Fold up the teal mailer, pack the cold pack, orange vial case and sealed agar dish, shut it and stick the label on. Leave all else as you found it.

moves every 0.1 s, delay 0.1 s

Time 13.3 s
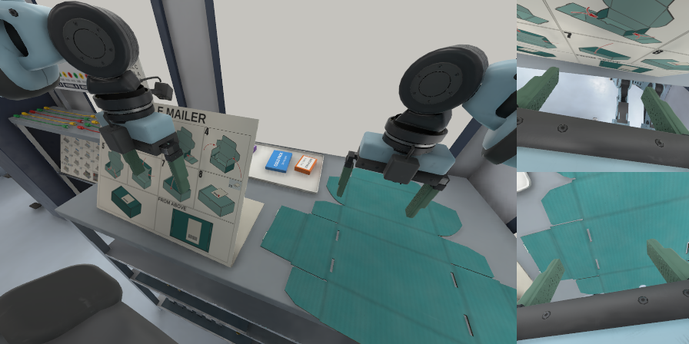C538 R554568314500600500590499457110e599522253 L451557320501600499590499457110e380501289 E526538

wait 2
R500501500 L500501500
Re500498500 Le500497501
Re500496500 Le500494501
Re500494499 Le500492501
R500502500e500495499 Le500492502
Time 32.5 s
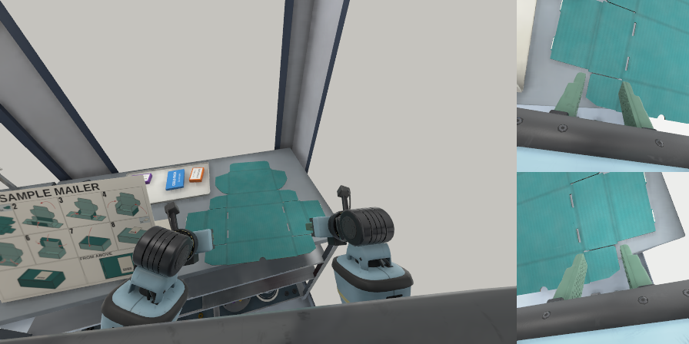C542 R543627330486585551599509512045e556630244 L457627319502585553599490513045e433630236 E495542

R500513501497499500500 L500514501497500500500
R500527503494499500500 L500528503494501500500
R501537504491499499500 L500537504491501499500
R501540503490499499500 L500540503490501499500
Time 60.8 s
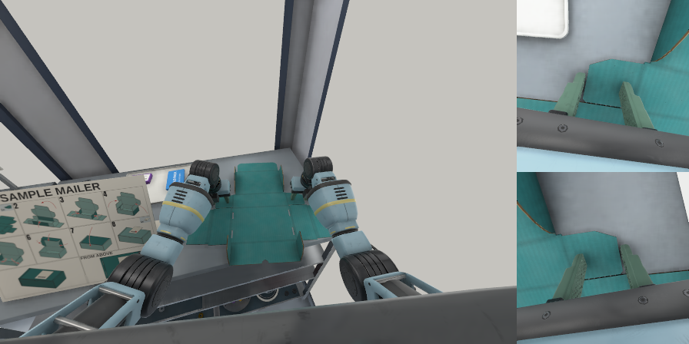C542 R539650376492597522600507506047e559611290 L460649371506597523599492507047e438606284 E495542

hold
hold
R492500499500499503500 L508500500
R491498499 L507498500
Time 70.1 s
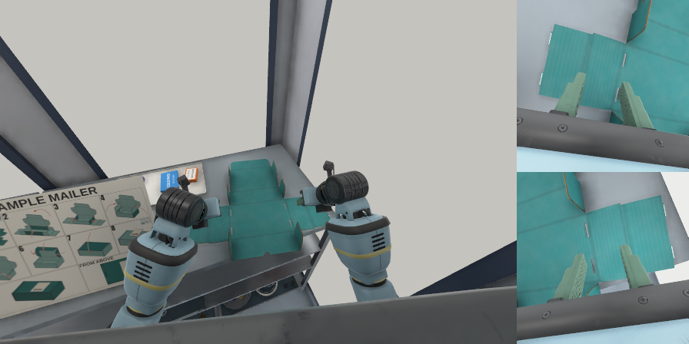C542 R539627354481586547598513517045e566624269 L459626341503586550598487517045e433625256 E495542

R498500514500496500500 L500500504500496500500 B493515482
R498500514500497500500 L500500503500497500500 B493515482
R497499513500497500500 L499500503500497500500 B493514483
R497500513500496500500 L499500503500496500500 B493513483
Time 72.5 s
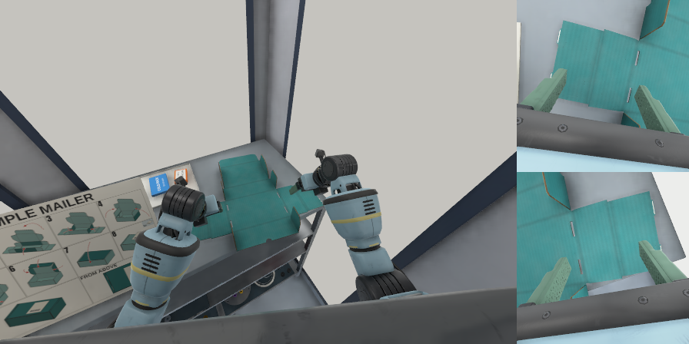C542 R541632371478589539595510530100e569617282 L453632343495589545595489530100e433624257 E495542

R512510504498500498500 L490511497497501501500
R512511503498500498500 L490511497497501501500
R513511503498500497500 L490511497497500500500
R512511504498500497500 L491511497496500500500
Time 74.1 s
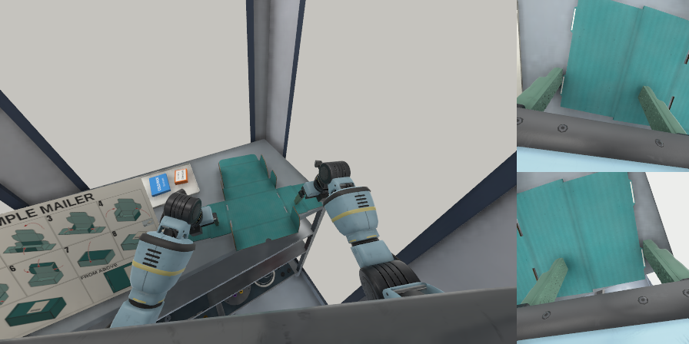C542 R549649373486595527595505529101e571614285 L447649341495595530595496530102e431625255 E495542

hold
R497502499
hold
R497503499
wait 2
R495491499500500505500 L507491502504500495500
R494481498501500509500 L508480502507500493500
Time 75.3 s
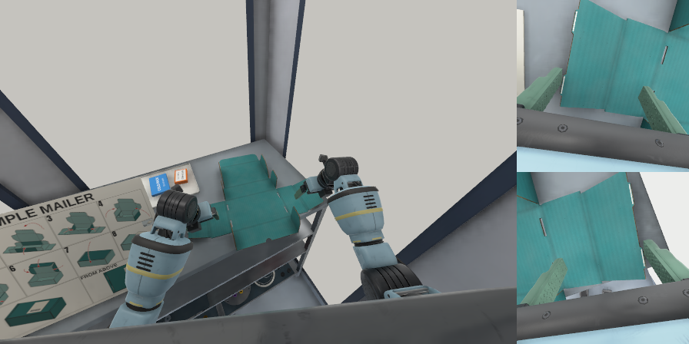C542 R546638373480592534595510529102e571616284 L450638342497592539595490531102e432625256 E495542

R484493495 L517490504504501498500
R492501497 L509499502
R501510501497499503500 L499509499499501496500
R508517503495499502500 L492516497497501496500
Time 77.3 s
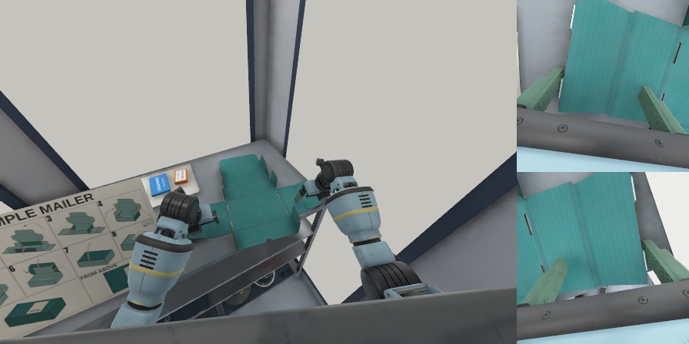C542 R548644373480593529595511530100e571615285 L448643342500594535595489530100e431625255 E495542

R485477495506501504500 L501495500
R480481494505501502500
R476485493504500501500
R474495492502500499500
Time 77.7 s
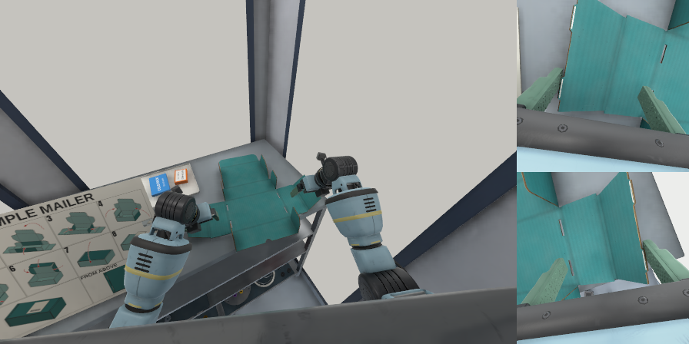C542 R539634370477590537595512530101e568617282 L449642342501593537595487530101e431625254 E495542

R474505492500500498500
R474511493498500498500
R475515493496499499500 L501499501
R477521493494499500500 L507490503503500501500
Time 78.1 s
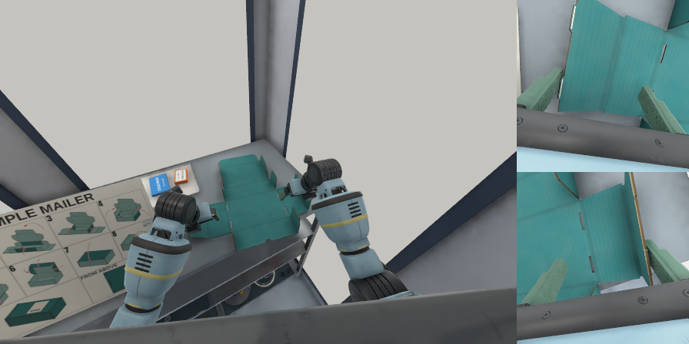C542 R529638367480591535595510529101e563618281 L449642342501593537595487530101e431625254 E495542

R480525494492499500500 L514482505505499501500
R487524497492499499500 L520480506506499501500
R494520499494499499500 L524485507505499501500
R498511499 L526494508502500502500
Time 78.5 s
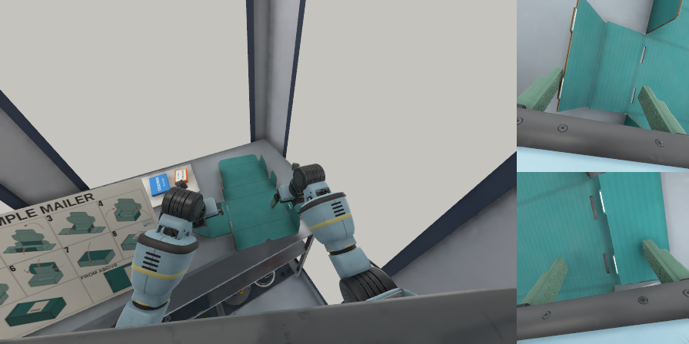C542 R524647366481595526595511530100e559617283 L457634345498590544595487530101e436624257 E495542

L527503508499500502500
L526509509497500500500e513495511
R500505499 L525513509496501498500
L523520508495501497500
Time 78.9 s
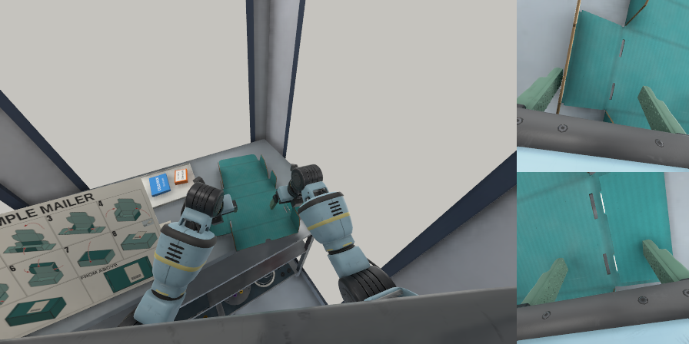C542 R524647366482595526595510530100e559617282 L467638347497592540595490530101e442622262 E495542

L521524507494501496500
L513523504494501496500
R501502500499500502500 L506518502495501497500
R507484501504501504500 L502510501
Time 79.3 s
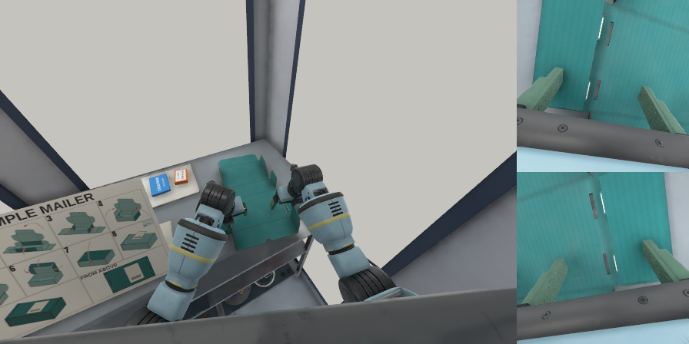C542 R524646365481595526595511530100e559617282 L473646349501595532595489530100e446621264 E495542

R514463504510502505500e508505493
R522453507513502504500e511503495
R526457511512501502500
R527474523
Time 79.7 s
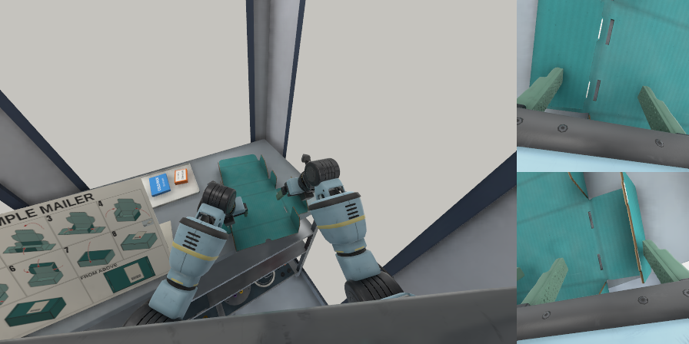C542 R532630368478588542595510530100e564618281 L473646349501595531595489530100e446620264 E495542

R524490536500500498500
R518499537497500496500
R514501530497500496500 L499501500501500499500
R508501517 L493483498506499500500
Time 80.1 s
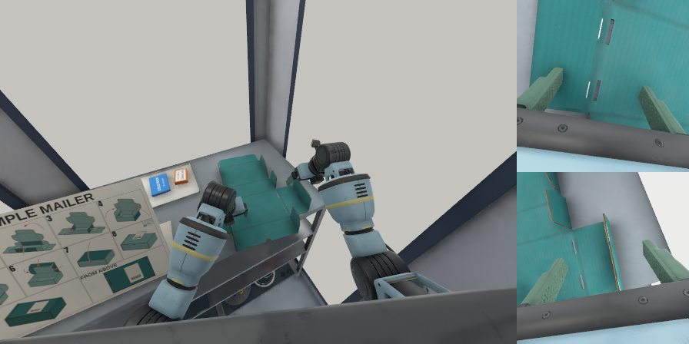C542 R540628382481590539595507530100e566609292 L473646349501595532595489530100e446620264 E495542

L486462496512499502500
L478453493513499504500
L472457493511498505500
L465476505505499504500
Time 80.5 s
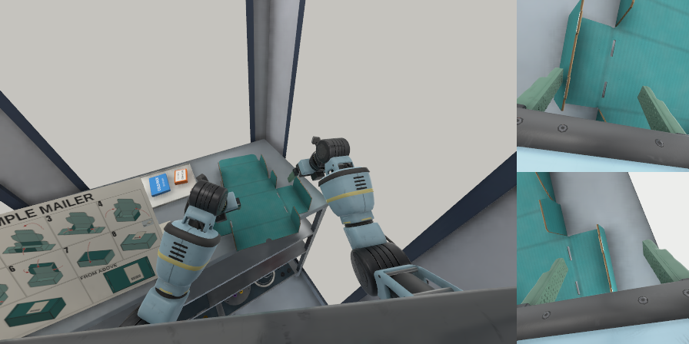C542 R541627384482590540595506530100e566608293 L464629347495588547595489530100e440622262 E495542

L461492517499500502500
L464501520495500501500
L472502517495500501500
R500501500 L485501509
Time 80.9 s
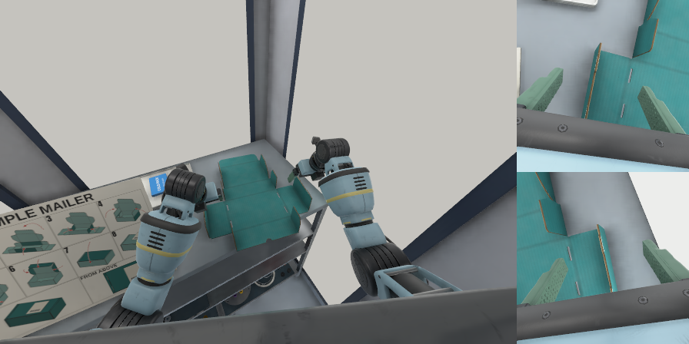C542 R541628384482590540595506530100e566608293 L449627354493590544595493530100e434619267 E495542

hold
hold
hold
L500501500
hold
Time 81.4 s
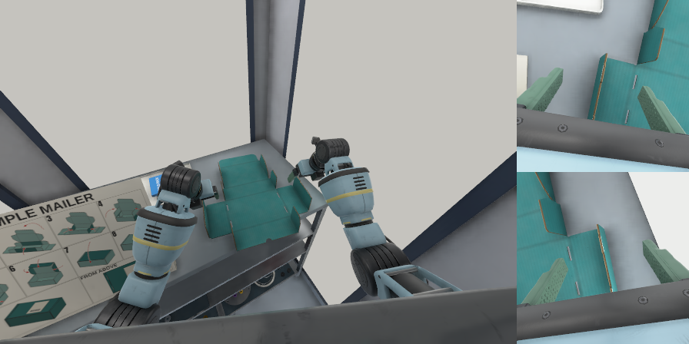C542 R541628384482590540595506530100e566608293 L448627354493590543595493530100e433619268 E495542

L500501500
L500501500
hold
L500501500
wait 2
R496507500498500500470 L503506501498500500470
R493513499496499499500 L507513502496500499500
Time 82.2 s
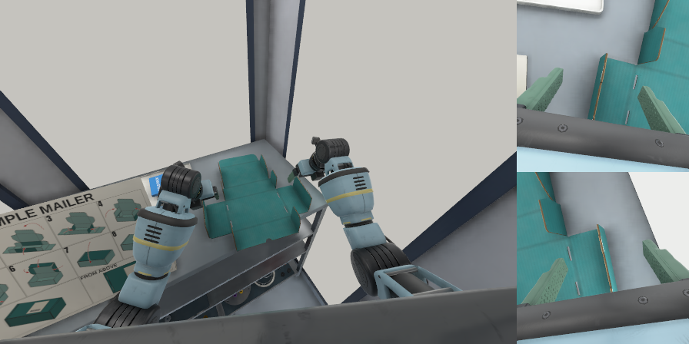C542 R541628384482590539595507530100e566608293 L448628355493590543595493530100e433619268 E495542

R491516498496499499500 L509516503496500498500
R491516498496500499500 L508515502496500498500
R493517498496500498500 L507515501496501499500
R495516499496500498500 L506516502495501499500
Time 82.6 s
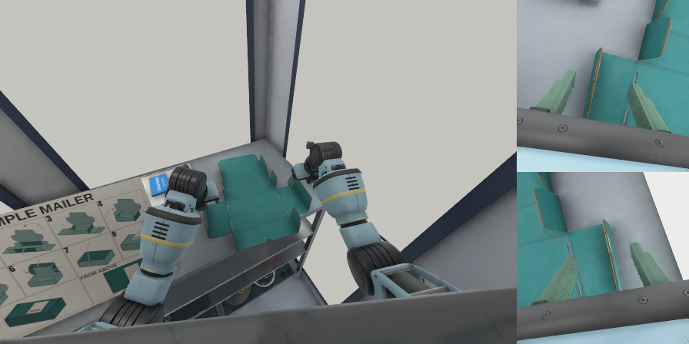C542 R537635383483593533595507530070e563608294 L452634355495593537595493530070e436618269 E495542

R495517499495499499500 L505518502495500499500
R495519499494499499500 L504520501495500498500
R497522499494500498500 L503522501494501498500
R499523499494500498500 L502522500494501498500
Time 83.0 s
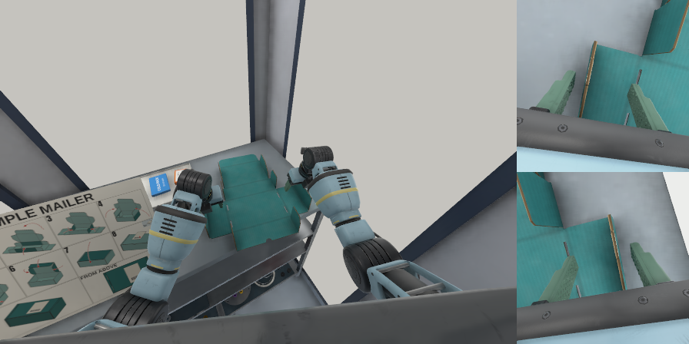C542 R535644382485596525595507530070e561606296 L454644356498596528595493530070e437617270 E495542

R499518500495500498500 L502518501495500498500
R498512500497500499500 L503513501497500499500
R495507498 L505507501
R492504497 L507504502
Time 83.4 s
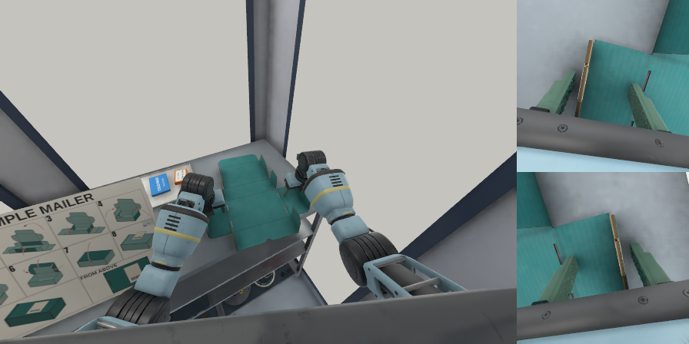C542 R534650382487597520595506530071e559604297 L454649357499597524595494530071e438616271 E495542

R489504496 L511504503
R488504496 L513503503
R491503498 L511503503
hold
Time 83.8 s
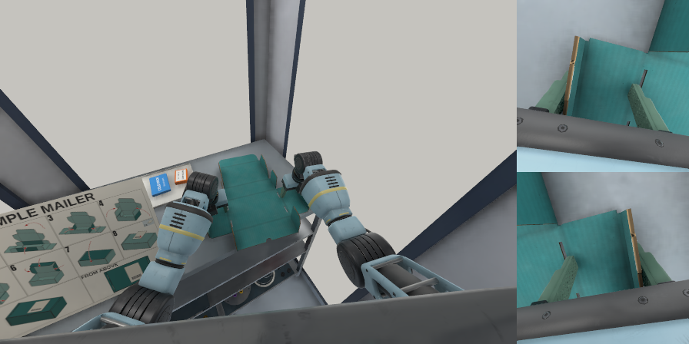C542 R532650382489597521595504529072e558605297 L456649358497597523595496531072e440616273 E495542

hold
R493501501499496503500 L509500497501498497500
R493499504499492503500 L512497490501494497500
R491498509500488503500 L517497483501489497500e509509485
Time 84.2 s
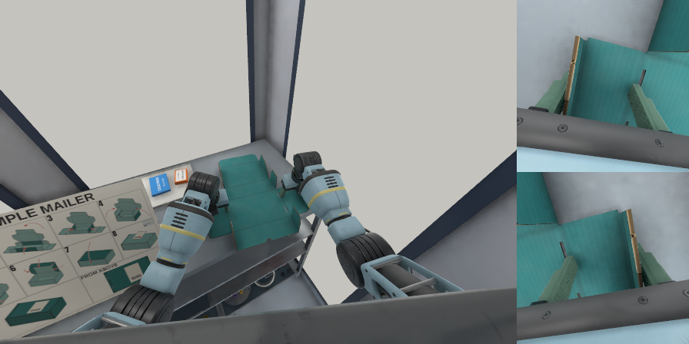C542 R532650382489597520595504532072e558604298 L457649356496597523594496534072e441617271 E495542

R490499511500484502500 L519497478502486497500
R489501509499484502500 L520499477501486497500
R490502506499487502500 L518501481501488497500
R491502502499492502500 L513501490501493498500
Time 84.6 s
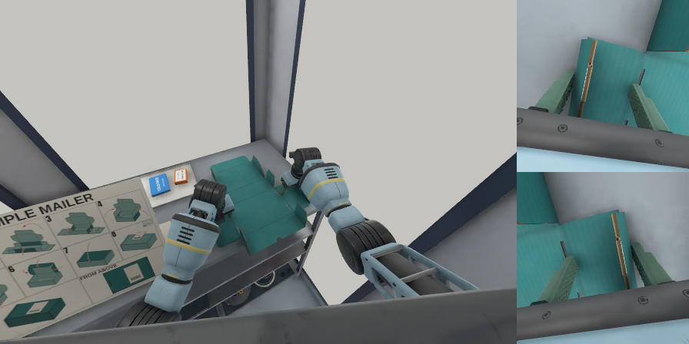C542 R530649387485597517586505551072e557597303 L463649346492597522585495552072e446621263 E495542

hold
hold
hold
hold
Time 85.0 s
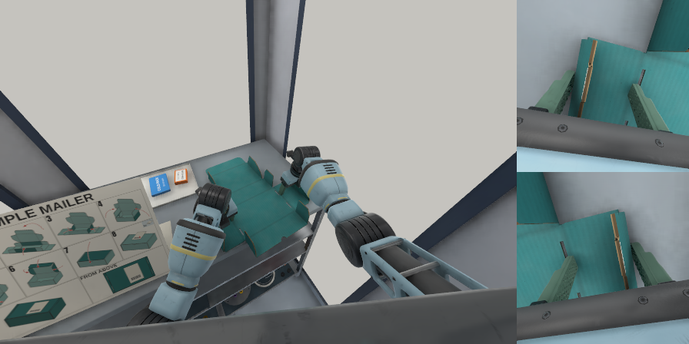C542 R530650387484597516584504554072e557596304 L464649344491597522583495555072e447621263 E495542

R493493496501499504500 L506491501503500499500
R493484496503499505500 L507483502505500500500
R491480495504500505500 L509478504506500501500
R489482493503500505500 L510479505506500501500
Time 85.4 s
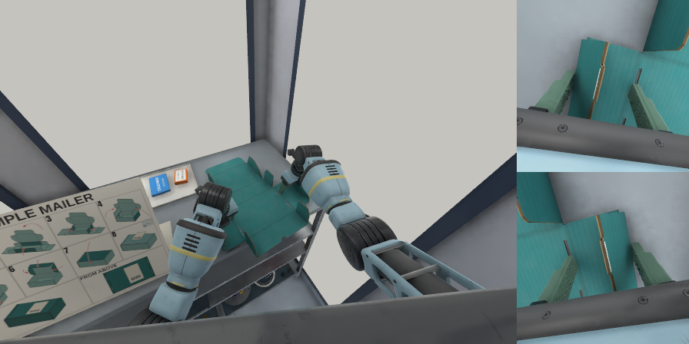C542 R529644387481596521584504554072e559599302 L465643345489596526583495555072e448620263 E495542

R488483492503500505500 L511480506506500501500
R487484492503499505500 L513482507506500501500
R486486491503499505500 L514483508505500501500e501494509
R487489492502500504500 L511486507504500501500e498495509
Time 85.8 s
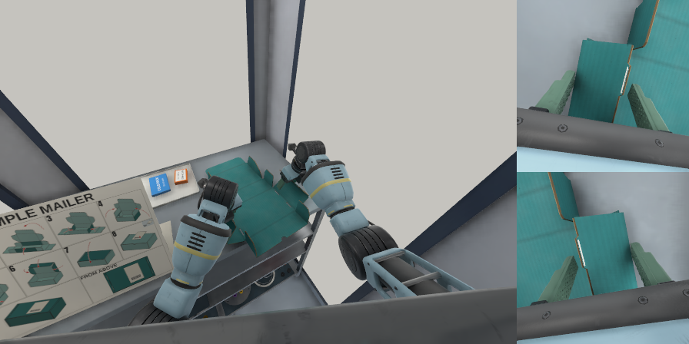C542 R526637385477594526584505555071e559603298 L469636347486594532583494555071e449618266 E495542

R500501500499500501500 L498499499501500499500
R514511509497500499500 L486511490498500498500
R516501511499500500500 L484502489502500501500
R512485508503500503500 L488486492508500505500
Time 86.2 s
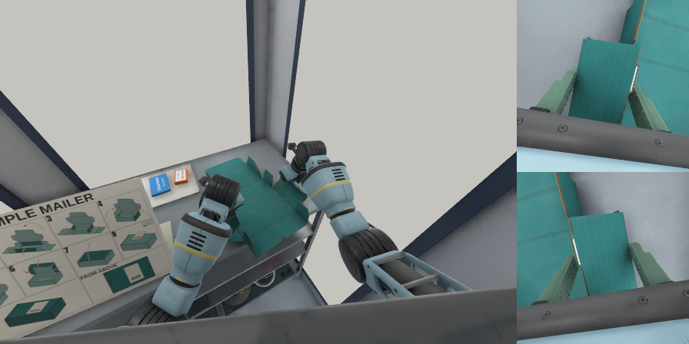C542 R528638386476594525584506555070e560601300 L466637345486594532583494555070e446620264 E495542

R506472503507500505500 L494473496513499508500
R502469499508500505500 L498468499514499509500
R499471494508497503500 L502471502511502509500
R499479489508493501500 L503479505507506510500
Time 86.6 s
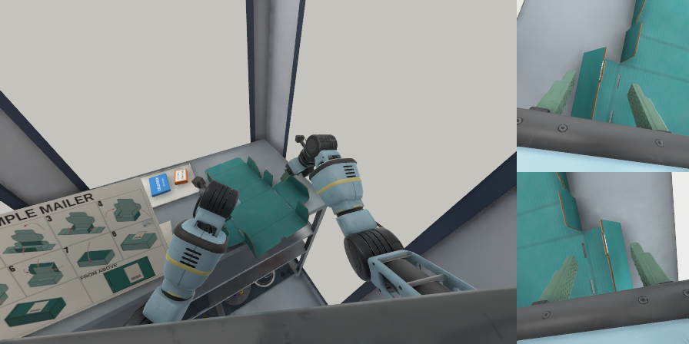C542 R529626387470589534583506556070e563603298 L464625344475584549584493554070e443621263 E495542

R499490484507489498500 L503489508501510510500
R499496480506485495500 L503496510497514509500
R499499479505483494500 L503499510495515509500
R500500479505483494500 L502500510495515510500
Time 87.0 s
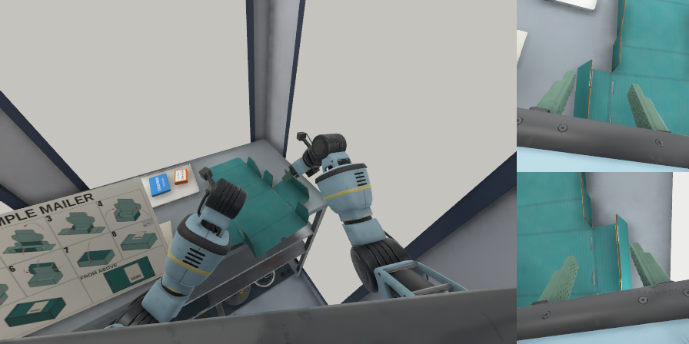C542 R529621380467587537571497570070e569608293 L466621348472580554592506539070e440619268 E495542

R499500478506484495500 L503499510495515509500
R499500477506484495500 L504499510494516509500e490491514
R499499478505484494500 L503499509494516509500
R499499479505483494500 L502500510495515510500
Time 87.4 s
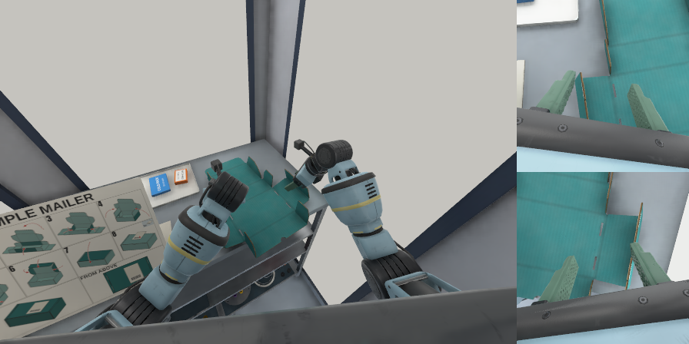C542 R529621370465586537551485585070e575612288 L467620352474580554596521515070e436615274 E495542

R500499479506483494500 L503500510495515509500
R500500478506483495500 L504500510495515509500
R499502478505484495500 L504501510495516508500
R498506478505484494500e510505488 L504503511494516506500
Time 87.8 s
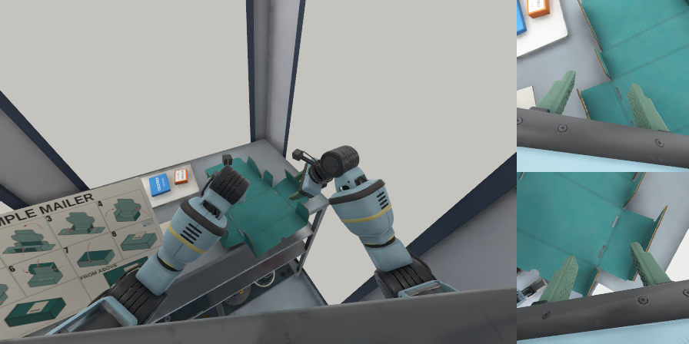C542 R529621360463586535526473593070e581613283 L468620356475581553593535491070e434611278 E495542

R497509479504484494500 L505505513493516504500e492488512
R497512480504484494500 L506506514493517504500e491487514
R497513481504484494500 L506508513492517503500e494488512
R497513480504484494500 L507509513492517503500
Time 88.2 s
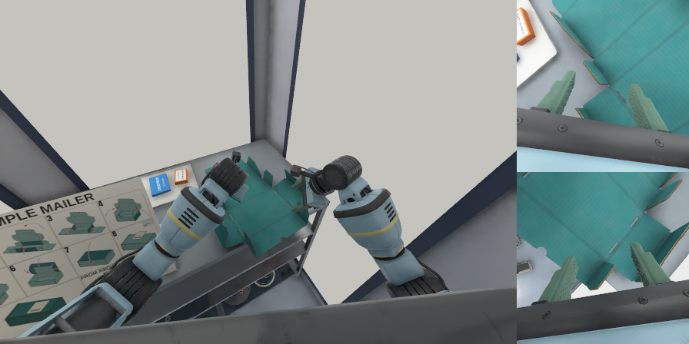C542 R528625351463587532500466594070e586615278 L470623362482585550585539464070e431606284 E495542

R497512480505484495500 L507507513493517503500
R497514479504484494500 L506508513492517503500
R497513480504484494500 L506508513492517502500
R497512481504485494500 L506507513493516502500
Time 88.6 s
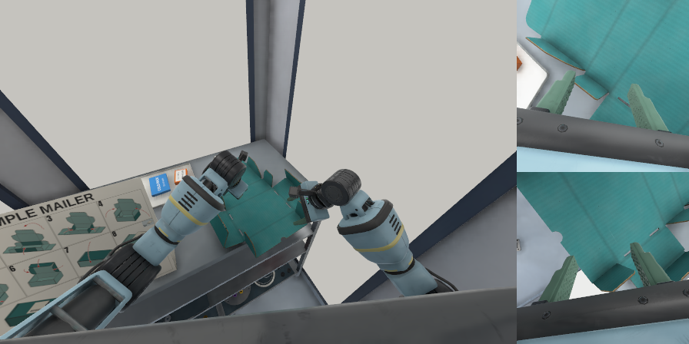C542 R526631341463588529471460587070e592616273 L473626369492591542569535437070e431600289 E495542

R498511483504487495500 L505507510494513502500
R498508487503490497500 L504505508495511502500
R499504493501494498500 L502503504
L500500502500502500500
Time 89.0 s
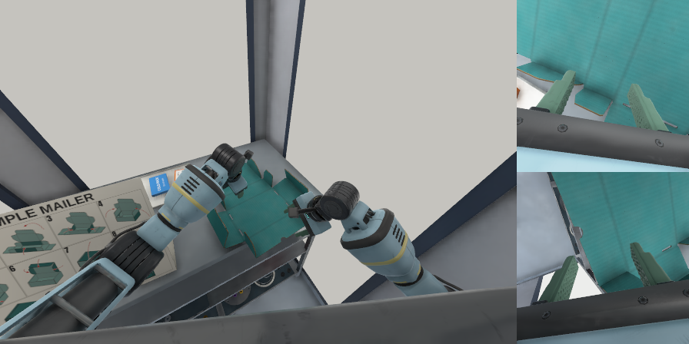C542 R525635336464589527456458580070e595616271 L475628372496593536557531424070e433596292 E495542

hold
hold
R499503500500500500480 L501509500497500498516
R499506499 L502518501493501496500
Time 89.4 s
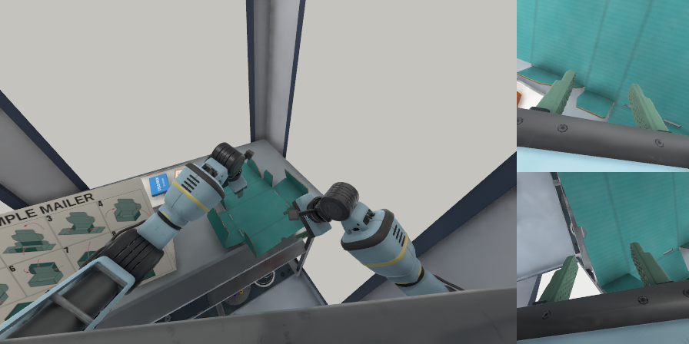C542 R525635336464589527456458580062e595616271 L475630372498594535557530424077e433596292 E495542

R499507499 L502522502492502496500
R499506500 L501520503493502496500
R498506500 L501520502493501495500
R498507500 L502520502492501495500
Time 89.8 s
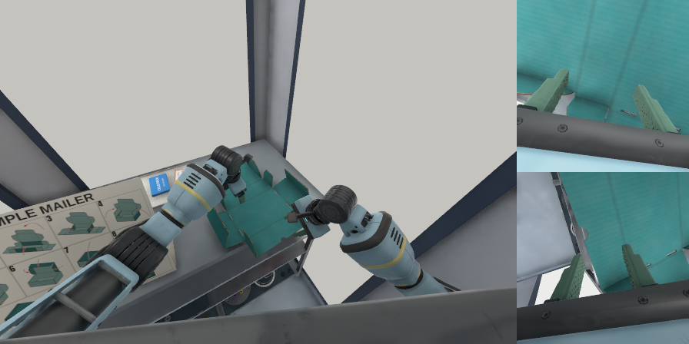C542 R525638335464589527456459580050e595616270 L475638373504597525557518420086e436595293 E495542

R499513500 L502521503492502495500
R499519501 L503521503493502495500
R499524503e496506491 L503523502494502496500
R497525505 L503521502495501497500
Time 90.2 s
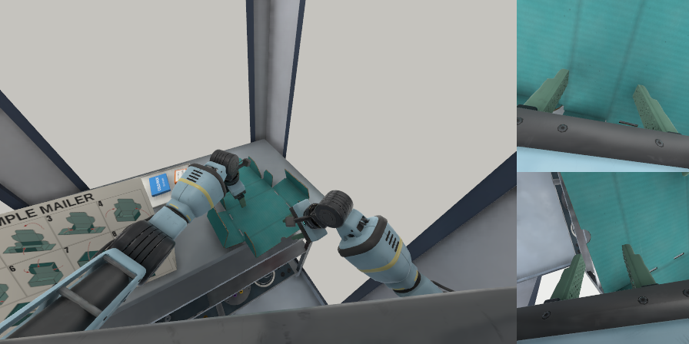C542 R524645336464589526456459580050e594618267 L477648374513598512555503417086e441591296 E495542

R495517508 L501516501497500498500
R493506511
R494493513
R495485511
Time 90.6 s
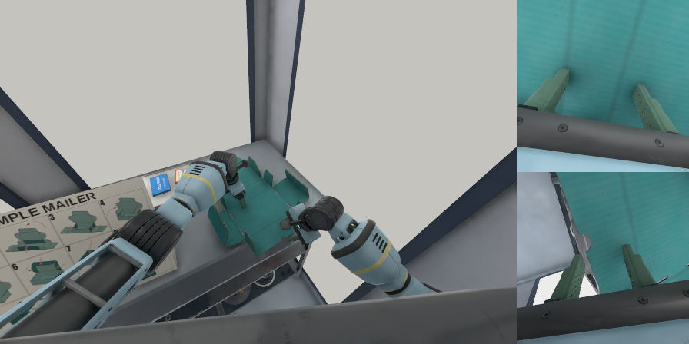C542 R522650340464589526456459580050e591618270 L477649375516598509555499416086e444587298 E495542

R494479511498500499500
R492476514496500498500 L501514500
R489478517493499496500
R487481518490498494500
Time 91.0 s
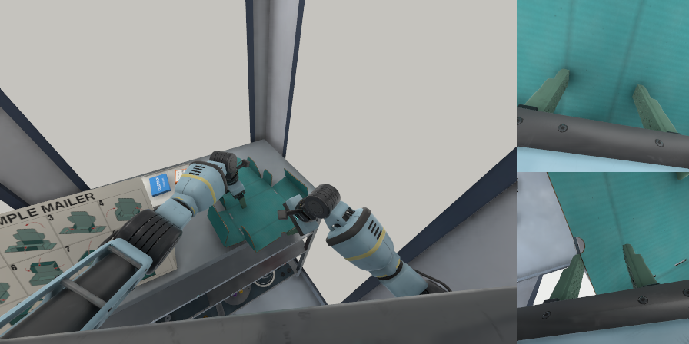C542 R520642343468592520453466582051e586615280 L477649376515598509555499417085e443587299 E495542

R487487519488498493500
R488493519487498492500
R487500520486497491500
R487505520486497491500
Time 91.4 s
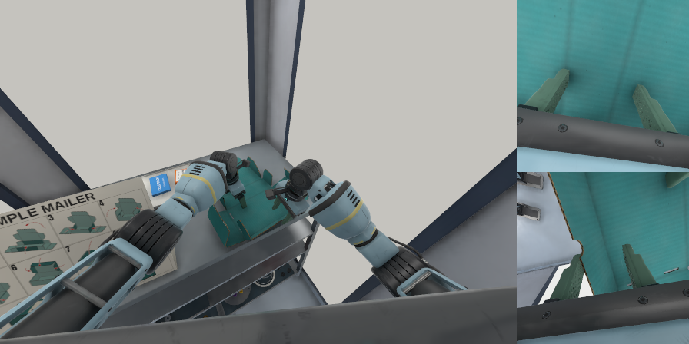C542 R515638349479598501447488584051e573606295 L477649375515598509555499417085e444587298 E495542

R492516512488498492500
R498526504491498493500
R501525501495499496500
R501518502
